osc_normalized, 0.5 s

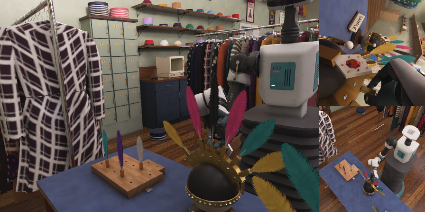R 495 -73 248, 88 -8 -47, 8 100 -3, 1, tips 15 35 124, 16 56 126, 7 46 63, -11 43 56, -22 42 51. Base. Camera 1055 232 506, -72 -67 -21, -67 74 -5

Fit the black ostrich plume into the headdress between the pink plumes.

[-0.063, 0.003, 0.046, 0.002, -0.004, 0.000, 0.68, -0.021, -0.107, 0.014, -0.016, 0.124, 0.011, 0.000, -0.012, 0.025, 0.004, -0.012, 0.022, 0.001, -0.009, 0.018, 0.000, 0.000, 0.000]
